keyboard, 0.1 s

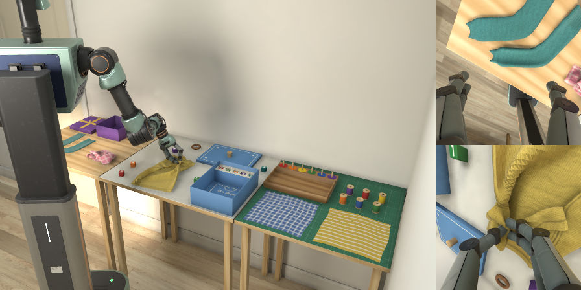R -205 978 1813, 46 89 -6, -88 46 10, 0, tips 0 -10 145, 12 3 146, -12 3 146. L -927 873 1963, 0 100 0, 100 0 3, 126, tips 0 75 145, 12 -74 147, -12 -74 147. Base. Camera 1819, 0 44 90, 100 0 0

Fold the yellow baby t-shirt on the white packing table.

R> f1
